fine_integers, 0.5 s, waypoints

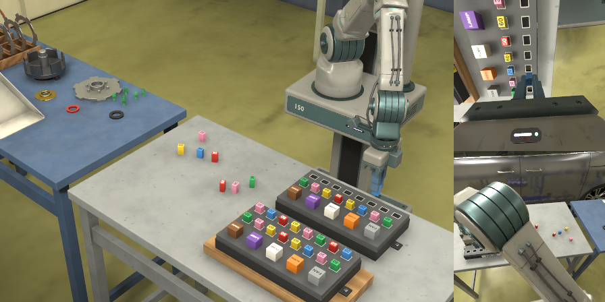R 477 358 104, 0 0 -100, -100 0 0, 12. Camera 1736 888 1107, -64 -51 -57, -62 78 0
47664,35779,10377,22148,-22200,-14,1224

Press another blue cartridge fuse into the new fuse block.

48096,42144,8180,21846,-22590,-77,24
